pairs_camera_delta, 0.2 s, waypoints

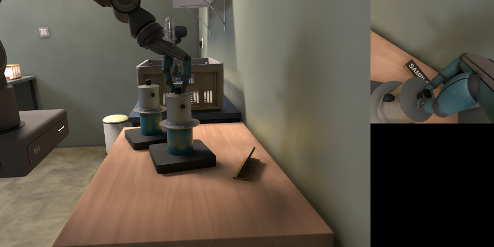R -16 -84 675, 6 96 26, 95 2 -31, 5, tips 13 26 105, 13 50 106, 5 38 53. Base. Camera 282, -3 -96 -27

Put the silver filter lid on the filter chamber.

position x=+0 y=+0 z=+1 rotation rx=+0.1 ry=+0.0 rz=+0.0 grip=-5 thumb thumb_x=+1 thumb_y=+5 thumb_z=-1 index index_x=+1 index_y=-5 index_z=-1 middle middle_x=+0 middle_y=+0 middle_z=+0 | base forward=+0 left=+0 turn_left=+0.0
